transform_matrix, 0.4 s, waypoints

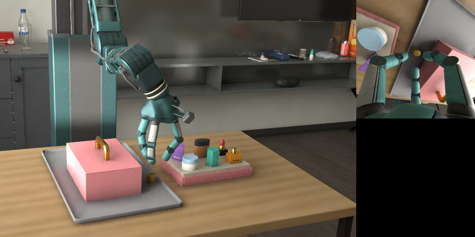R 577 37 76, 3 -9 -100, -7 -99 9, 39, tips 0 -28 152, 24 14 153, -24 14 152. Base. Camera 1623 -352 514, -88 38 -29, 38 92 5
matrix: 0.997 -0.066 0.034 0.577 -0.062 -0.994 -0.091 0.037 0.040 0.088 -0.995 0.076; gripper: 0.039; thumb: 0.000 -0.028 0.152; index: 0.024 0.014 0.153; middle: -0.024 0.014 0.152
base: 0.000 0.000 0.000

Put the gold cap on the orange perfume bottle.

matrix: 0.995 -0.094 0.027 0.577 -0.091 -0.991 -0.103 0.029 0.036 0.101 -0.994 0.042; gripper: 0.038; thumb: 0.000 -0.027 0.152; index: 0.022 0.013 0.152
